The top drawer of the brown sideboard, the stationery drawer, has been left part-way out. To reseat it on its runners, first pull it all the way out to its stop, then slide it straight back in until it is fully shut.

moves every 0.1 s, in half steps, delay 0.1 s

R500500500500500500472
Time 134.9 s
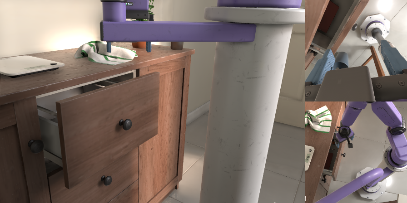C520 R485527423500600500599500516094e506407413

R507504499499498504500
R518508496497496511500
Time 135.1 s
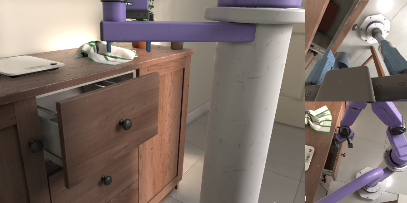C520 R486527423499600500599501517094e507407414

R524510499499494516500
R523512500500494514500
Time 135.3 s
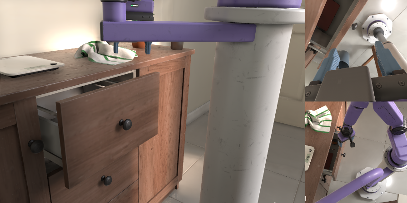C520 R489529422493600499598507518066e510407414

R520512500499494513500
R517512497499494513500
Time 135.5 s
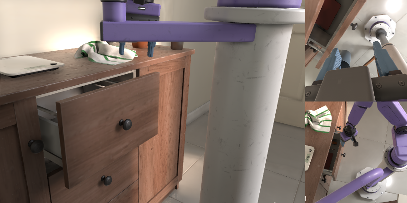C520 R490530422490599499597511520066e513408414

R518512496497494514500
R516512496497494514500e548520486
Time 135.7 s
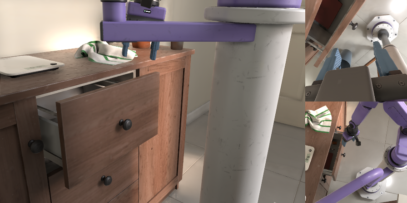C520 R493532422483599497596517522066e522412411

R513510496497494511500e525514497
R511510497499494510500e511508506
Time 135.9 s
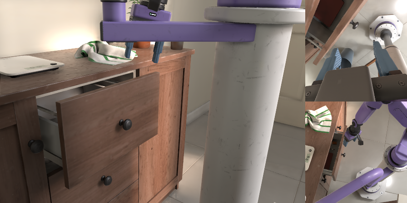C520 R494533421480598496595521524066e524413411

R511512497499496510500e504508513
R513514499499496510500e500508517
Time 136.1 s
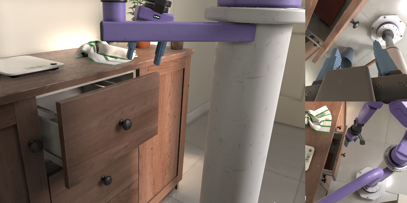C520 R495534421476597495594524525066e526414411

R511512500499496510500e499508518
R510512499500496508500e499510518
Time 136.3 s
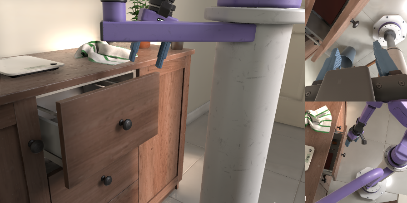C520 R496535421473596494592528526066e526415413

R510514499500496508500e500512520
R513524499499492516500e501526533
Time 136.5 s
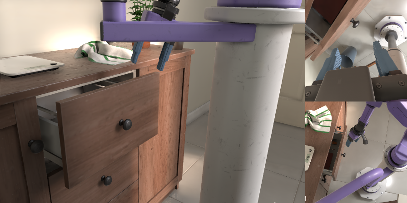C520 R497537421470595494591531528066e526416415

R518538496496488524500e504546552
R520548497496488530500e508566568
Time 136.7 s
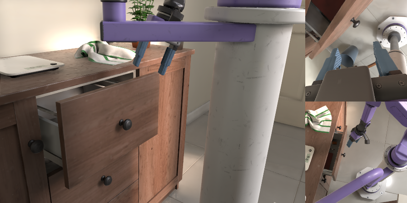C520 R499540420463593491588538530066e526419418

R517554497497486534500e514582576
R513556496497484534500e518598581
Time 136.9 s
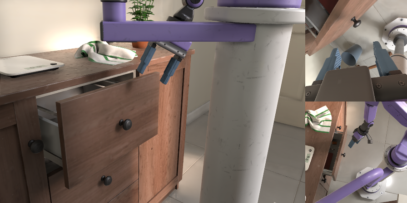C520 R501546420453587488581548533066e527426426

R507558496497486534500e522606579
R503560494496486535500e525614574
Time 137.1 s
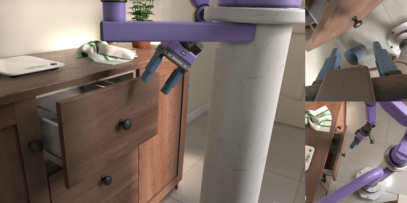C520 R502552420443580484572559537066e529437435

R499560496496484535500e531618565
R493560496496484535500e531616554
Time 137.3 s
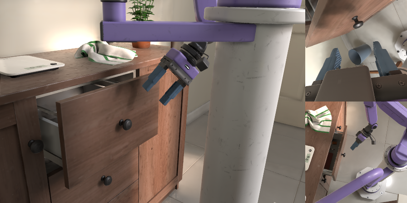C520 R502559419433571479561569540066e531449443

R487558496496486533500e528614540
R484554496496488530500e521602521
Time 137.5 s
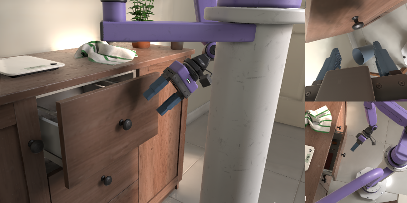C520 R501565419425561474549577542066e535462449

R482544496496490527500
R483534497497492520500
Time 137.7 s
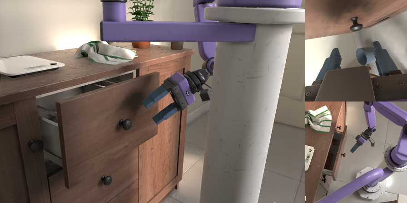C520 R498572418419550469535584542066e538478452

R487522499
R493512501
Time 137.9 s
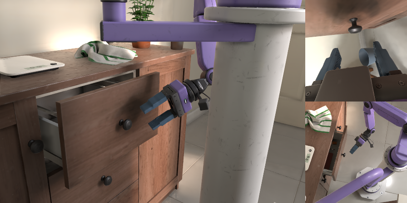C520 R497574418418546467531585542066e538481451

hold
hold
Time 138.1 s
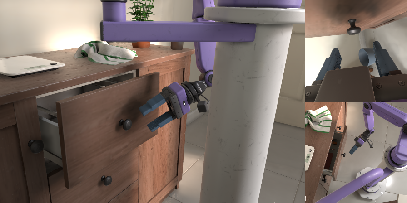C520 R497575418418547467531585543066e538483451

R500500500
hold
R492504500
R475508500
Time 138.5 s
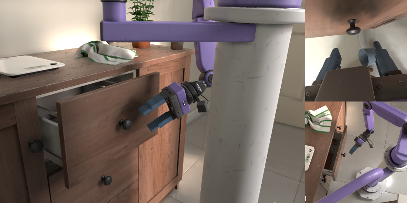C520 R497575418418547467531585543066e537483451

R455514500
R439522498
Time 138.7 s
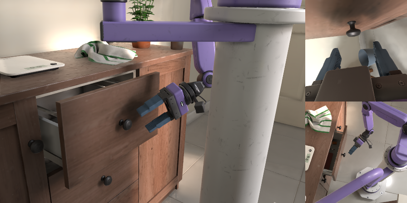C520 R494576418418547467531585543066e535484450

R439522496
R455516497
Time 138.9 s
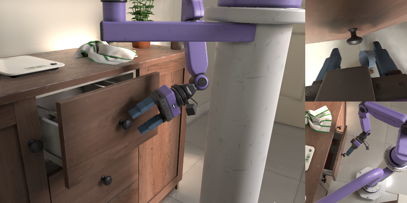C520 R487579418418547467531585543066e528486448

R473510499
hold
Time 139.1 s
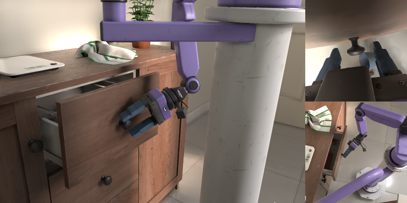C520 R481581418418547467531585543066e521488446

hold
hold
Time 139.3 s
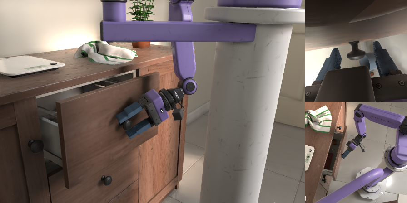C520 R481581417418547467531585543066e521488446

R500500500500500500460
R500500500500500500460
R500500500500500500460
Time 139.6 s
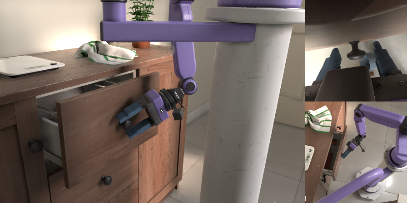C520 R481581417418547467531585543066e521488446

R500500500500500500460
R500500500500500500466
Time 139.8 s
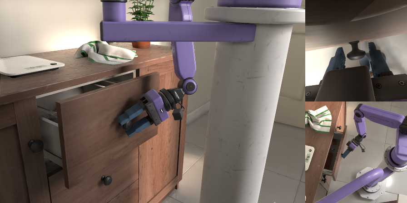C520 R481581417418547467531585543034e521488446

hold
R506500497
R517500489
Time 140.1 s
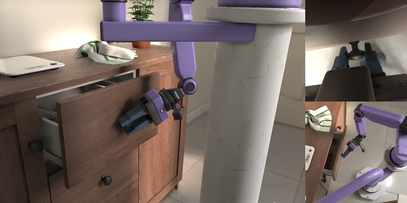C520 R481581417418547467531585543034e521488446

R537500475
R561500456
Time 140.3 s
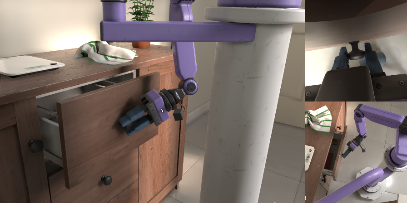C520 R482581417418547468531585543034e521488446

R574500446
R579500444
